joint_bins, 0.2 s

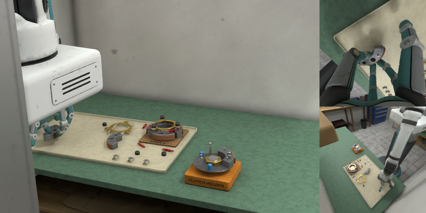R joints -38 63 92 1 25 108, 480 336 45, 0 0 -100, 34 -94 0, 21, tips 0 -18 146, 92 -30 144, 11 15 146, -10 15 146, -92 -30 144. Torso joints 858. Base. Camera -559 -677 667, 79 49 -37, 52 -85 -2

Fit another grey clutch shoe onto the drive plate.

140 117 145 127 122 76 10 128 128 128 128 128 128 128 128 128 128 128 128 129 128 128 128 128 128 128
